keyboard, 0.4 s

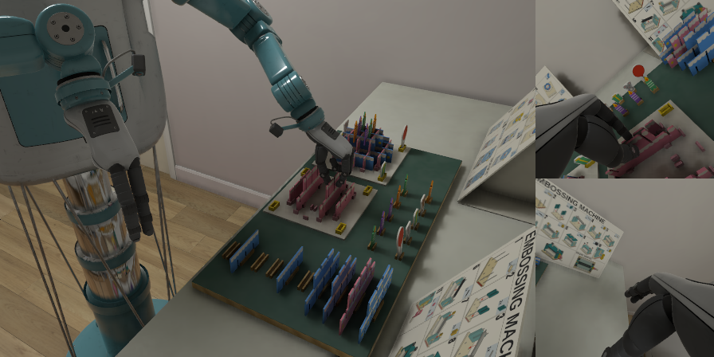R -194 380 504, 0 100 0, 48 0 -88, 96, tips 15 -12 123, 21 106 124, 4 106 125. L 132 615 885, 2 100 -1, -91 3 42, 1, tips 15 -35 125, 16 -59 125, 7 -42 72. Base. Camera 710, -1 56 83, 100 3 0

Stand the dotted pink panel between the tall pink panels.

L> d3 r40 s45 e1 x1 middle -1 -1 0
